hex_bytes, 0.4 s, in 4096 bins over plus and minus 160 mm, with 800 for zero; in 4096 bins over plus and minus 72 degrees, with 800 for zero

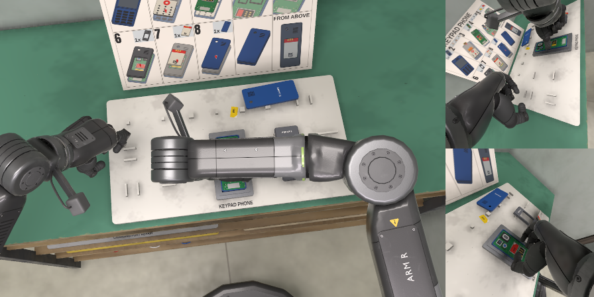R 12 856 242, -3 100 7, 97 1 24, 16, tips 17 25 107, 17 68 108, 6 44 74, -10 40 66, -21 39 59. L -220 807 236, 0 100 -1, -67 -1 -74, 13, tips 18 -27 107, 17 -67 108, 7 -43 74, -10 -40 66, -21 -39 59. Base. Camera 892, 0 95 30, 100 1 0

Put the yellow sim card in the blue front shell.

7F97FE7DF800800800D6A800800800800800800800800800800800800800800800800800800800800800DC5800800800800800800800800800800800800800800800800800800
